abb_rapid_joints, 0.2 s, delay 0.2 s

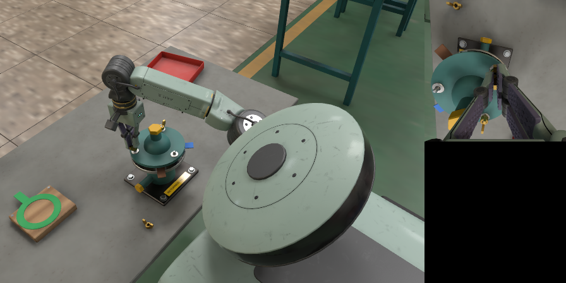R joints 65 108 -70 92 -70 109 -74, 701 -132 195, 0 0 -100, 95 30 0, 4. Torso joints 592. Base. Camera -15 302 1004, 48 -52 -71, -74 -67 0
MoveAbsJ [64.5,108.4,-69.8,91.6,-70.3,108.5,-74.1], vmax, fine, tool0;
g_MoveTo 3.9;
Set_torso [591.7];
Set_base [0.0,0.0,0.0];

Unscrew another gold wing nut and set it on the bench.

MoveAbsJ [64.3,110.2,-69.0,91.4,-68.3,109.2,-69.0], vmax, fine, tool0;
g_MoveTo 0.0;
Set_base [0.0,-0.1,0.0];
